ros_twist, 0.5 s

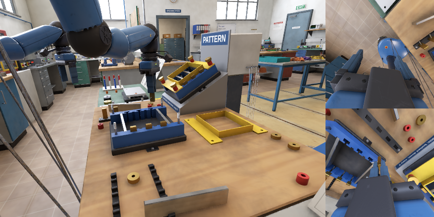R 493 -97 136, 0 0 -100, 96 30 0, 9. L 337 299 175, 0 0 -100, 0 -100 0, 94. Base. Camera -64 -588 313, 74 58 -34, 60 -80 -4

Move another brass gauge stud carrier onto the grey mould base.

right_twist: {linear: {x: -0.063, y: -0.028, z: -0.022}, angular: {x: 0.00, y: -0.01, z: 1.17}}
right_gripper: {position: 0.000}
left_twist: {linear: {x: 0.000, y: 0.000, z: 0.000}, angular: {x: 0.00, y: 0.00, z: 0.00}}
left_gripper: {position: 0.094}
cmd_vel: {linear: {x: 0.000, y: 0.000}, angular: {z: 0.000}}
